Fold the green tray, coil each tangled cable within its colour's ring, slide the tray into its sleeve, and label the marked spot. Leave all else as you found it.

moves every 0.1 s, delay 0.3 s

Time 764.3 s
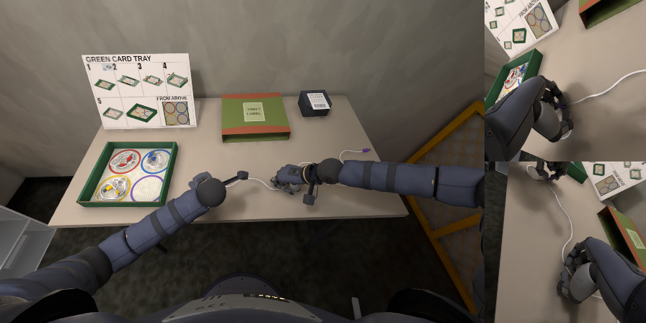C554 R538665337499600500416499554003t518534606i518560608m506543574r490540566l479539559e617576287 L472660332500600500549500413002t517466606i518440608m507456574r490460566l479461560e417622267 E500554

L500496496500546500500t498515500i498483499e451474501
L500498497500552500500t498513502e448465505
L500499498500555500500t499507500
L501499498499555499500
L500499499499550499500
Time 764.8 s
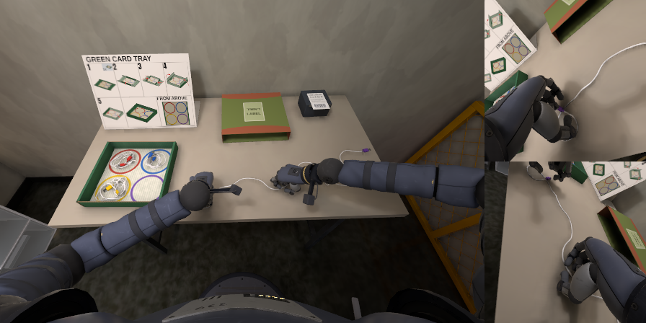C554 R538665337499600500416499554003t518534606i518560608m506543574r490540566l479539559e617576287 L473659331499600500501500400023t516479607i516426607m507456574r490460566l479461560e405617267 E500554

L500499500499545499500
L500500501499540499500
L500499501500536500500
L500499501500534500500
L500500500499534500500
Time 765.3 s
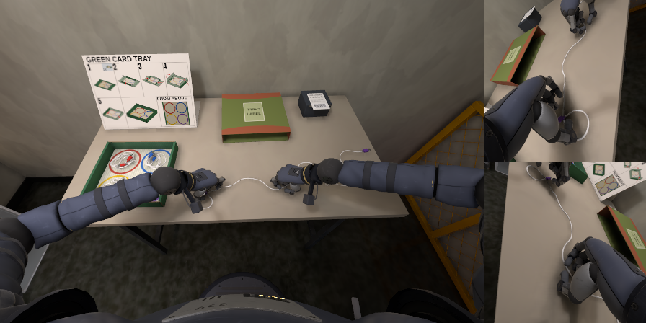C554 R538665337499600500416499554003t518534606i518560608m506543574r490540566l479539559e617576287 L473659330499600499418498443029t516484607i516422607m507456574r490460566l479461560e386594277 E500554

L500500500499536500500
L501500500500539500500
L501500500500545501500
L501500500500550501500
L501501500500554501500
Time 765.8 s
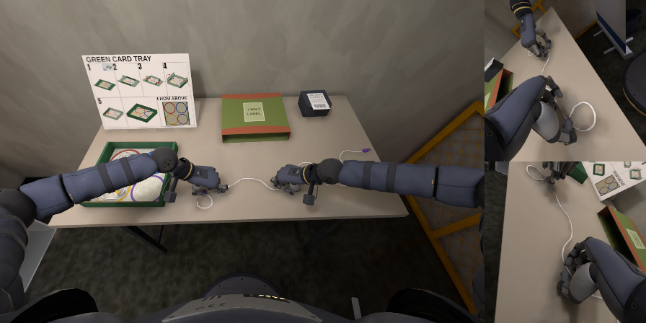C554 R538665337499600500416499554003t518534606i518560608m506543574r490540566l479539559e617576287 L473659330498600500400498498029t516484607i516422607m507456574r490460566l479461560e389589285 E500554

L501502499501554502500e538496531
L501502500501549502500
L501503500501540501500
L501503500500524501500
L500501500500509501500
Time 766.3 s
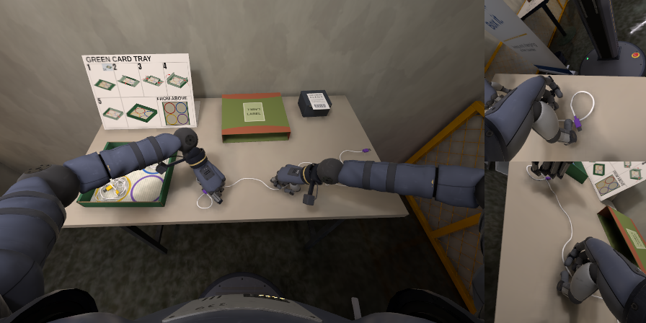C554 R538665337499600500416499554003t518534606i518560608m506543574r490540566l479539559e617576287 L473659330497600504438495578029t516484607i516422607m507456574r490460566l479461560e404589299 E500554

hold
hold
hold
L499501500500515500500t501497499i500504500
L498502499500531500500t501498499i500502500
L498504498499543500500t500495499i500504500m500500497r500500497l500500498e523494512
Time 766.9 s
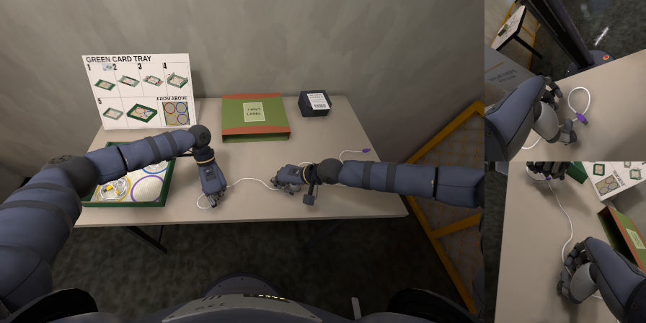C554 R538665337499600500416499554003t518534606i518560608m506543574r490540566l479539559e617576287 L473660330498600505464495593029t516484607i516422607m507456574r490460566l479461560e412588304 E500554

L497507498499545500500t500499500i500501500m499500500r500501500l500499500e523493512
L498512499500531501500t500497500i500503500m500500499r500500499l500500499
L499516500500512501500t500501500i500501500m500500502r500500501l500500501
L499512499i500500501
Lr500500501
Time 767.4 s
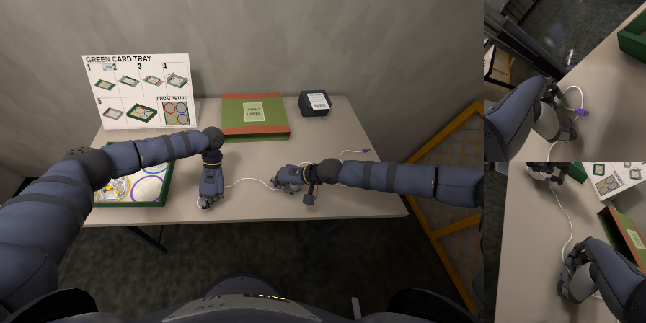C554 R538665337499600500416499554003t518534606i518560608m506543574r490540566l479539559e616576287 L472662329501600505518495598023t516480606i516426607m506456572r490460565l479461559e421586309 E500554

hold
Li499497502
hold
Lt500501501
Li499496502
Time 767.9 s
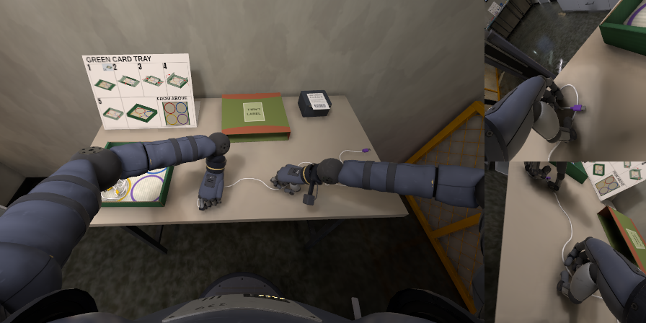C554 R538665337499600500416499554003t518534606i518560608m506543574r490540566l479539559e616576288 L472666329501600505529495596023t516480606i517428607m506456574r490460566l479461559e424587309 E500554

L500503501500493499500t500505502i499492502
L500503501500478499500t500506502i499491502
L499503501500462500500i498491502
L498504501500451500500t501504501i499493502
L498504502500446499500t501503501i499496501e465507481
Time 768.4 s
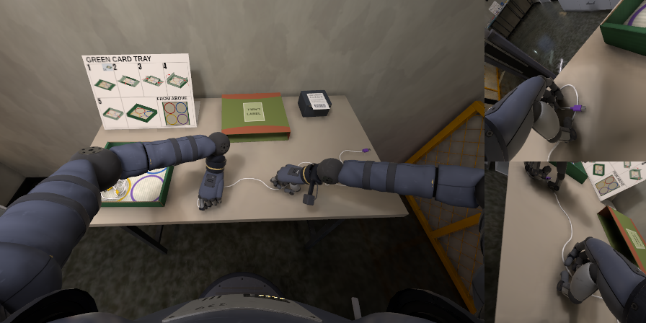C554 R538665337499600500416499554003t518534606i518560608m506543574r490540566l479539559e616576288 L472665329501600505522495597026t516482607i517425607m506456574r490460566l479461559e422588308 E500554

L498504502500444499500t501498501i500503501m500500499r500500499l500500499e461505477
L498504502500444500500t501495500i500506500m500500497r500500497l501500497e461505473
L497504501500446500500e462504471
Ri500501501 L496504500500449499500t503496500i500503500m500500497r500500497e464502471
L496504500500453499500t504499499m500500497r500500497l500500498
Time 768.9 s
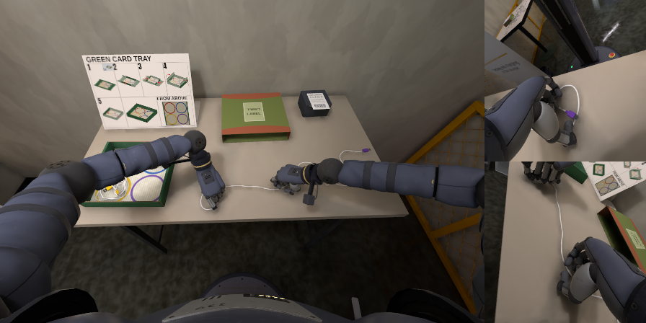C554 R538665337499600500416499554003t518534606i518560608m506543574r490540566l479539559e616576287 L472665330497600504438495578031t513485608i516422607m506456574r490460565l479461559e405591299 E500554

L496503500500458499500i500502501m500500497l500500498
L496503500499462499500i500501501m500500497r500499498l500499498
L496503500500466499500m500500499r500498500l500499500
Ri499500501 L497503500500469500500t502502501m500500501r500499501
L497502500500472500500i500500501m500500502r500500502l500500502
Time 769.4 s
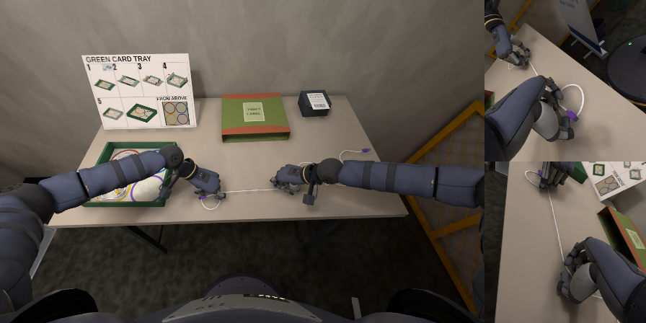C554 R538665337499600500416499554003t518534606i518560608m506543574r490540566l479539559e616576287 L471665330495600501401495513020t514477605i517428606m506456569r490460561l479461555e393591289 E500554

L497502500500473499500m500500502
L497503500500473500500m500500502r500500502
L497503500499472500500m500500502l500501501
L497503501499470500500
L496503501500468500500m500500501
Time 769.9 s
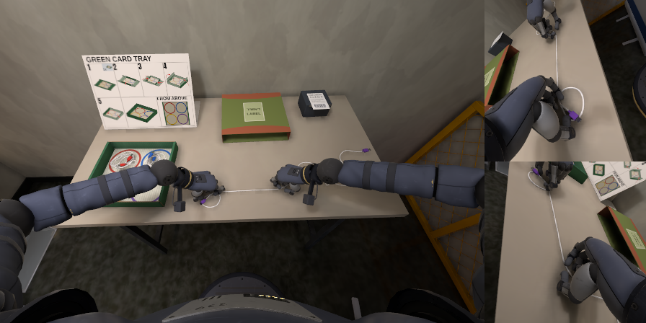C554 R538665337499600500416499554003t518534606i518560608m506543574r490540566l479539559e616576287 L470665330496600499410496457019t515477605i518429606m506456570r490459562l478460556e387593279 E500554

L496503501500464500500l501500501
Ri500499500 L495503501500460501500
R503503501i500498500 L494503501500455501500r500500501e521529483
L493503502500449501500m500500501e530532486
Ri500497500 L494503502500447500500e537533489
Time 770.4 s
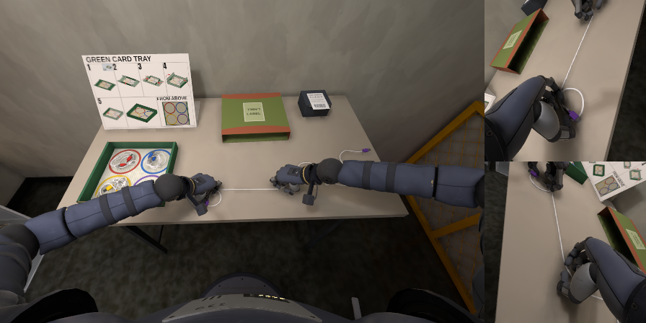C554 R538665337499600500416499554004t518534606i518562609m506543574r490540566l479539559e616576288 L471665330498600496447496415019t515476605i518429607m506456572r490459563l479461558e391605270 E500554

Ri500496499 L493503501500451501500t501502501
Ri501495499 L493499501500464501500t501501501i498499501
Ri501494499 L496492501
L498487502499505501500
Ri500496499 L499485502499529500500t500505500i499491501m500500502r500500502l500500502
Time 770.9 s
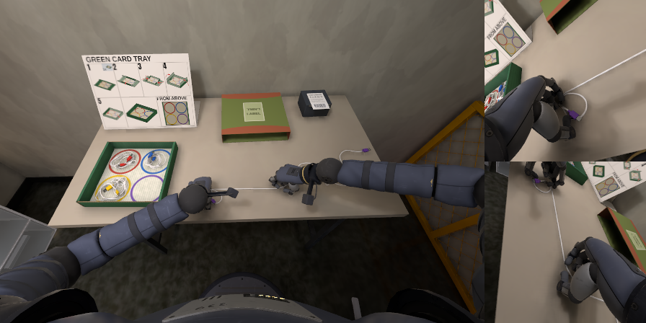C554 R537665337499600500416499554004t518534606i518563609m506543574r490540566l479539559e616576288 L471665330502600496520496402017t516477606i519433605m506456572r490459564l479461558e405617265 E500554

L499489501500545500500t499506501e456467507
L499494500500552500500t499505500i499494500l500500501e455461510
Ri500499500 L499497500500552499500
Ri499500500 L500498501500548499500t500501500
Ri499501501 L500499501500543499500
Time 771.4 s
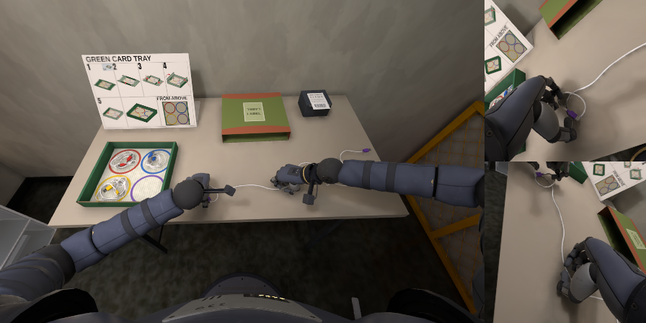C554 R538665337499600500416499554001t518534606i518558607m506543574r490540566l479539559e616576287 L469660330498600496488496401027t516482607i517423608m506456574r491459566l479461560e394608268 E500554

L501499501499539499500
Ri499502501 L501499501499536499500
L500499501500534499500
Ri499502501 L500500501500533499500
Ri499502502 L501500501500533499500
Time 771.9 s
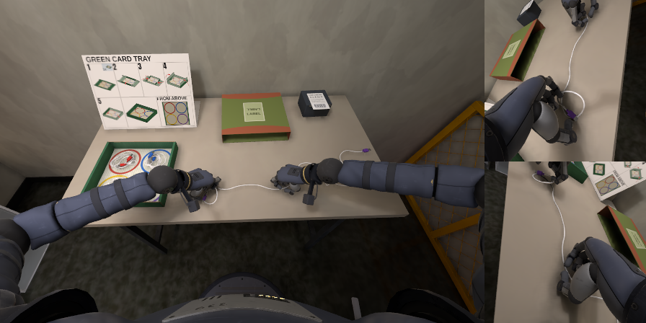C554 R538665337499600500416499554002t518534606i518558607m506543574r490540566l479539559e616576287 L469659330495600498419495441029t516484607i516422607m506456574r491459566l479461560e385593277 E500554

L502500501500535500500
Ri499503502 L501500500500539500500
Ri499503502 L501500500499544500500
L501500500499548500500
L501500500500551500500
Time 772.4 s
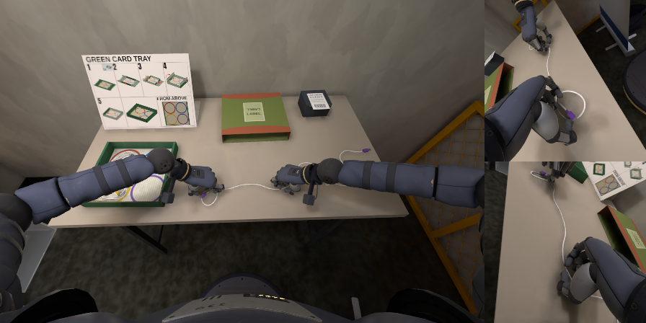C554 R538665337499600500416500554002t518534606i518558607m506543574r490540566l479539559e616576287 L470659331495600501400495500029t516484607i516422607m506456574r491459566l479461560e390589286 E500554

Ri499503502 L501501499500553500500
L501501499500550500500e535495528
Ri499504503 L501502500500544501500
L500502501500532501500
L500501500500516501500
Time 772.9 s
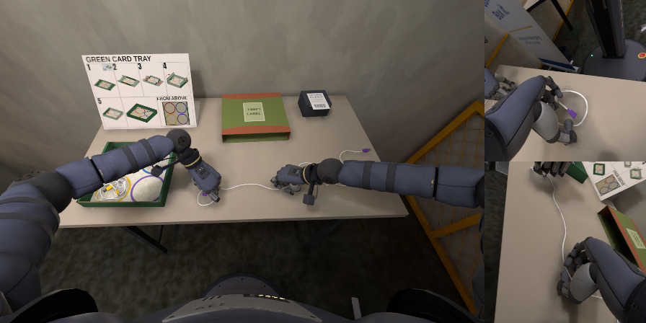C554 R538665337499600500416500554002t518534606i518559607m506543574r490540566l479539559e616576287 L470660330498600503438496578029t516484607i516422607m506456574r491459566l479461560e406589300 E500554

Ri498505503
hold
L500501500500500500500
L500501501
hold
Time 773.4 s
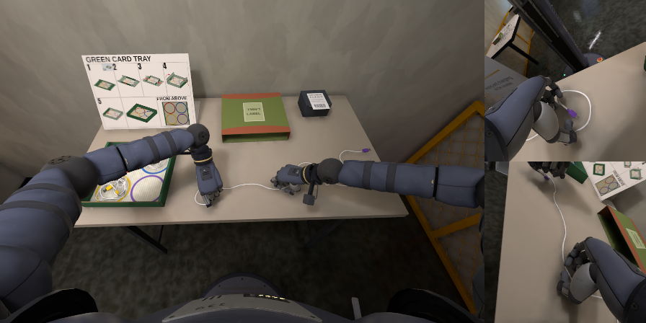C554 R538665337499600500416499554002t518534606i518559607m506543574r490540566l479539559e616576287 L470660330498600504472495596029t516484607i516422607m506456574r491459566l479461560e412588304 E500554

hold
Ri498505503 L500500500
L500500500500501500500
R500502500500499499500 L500501503500509500500
Ri498506503 L500502506500519500500
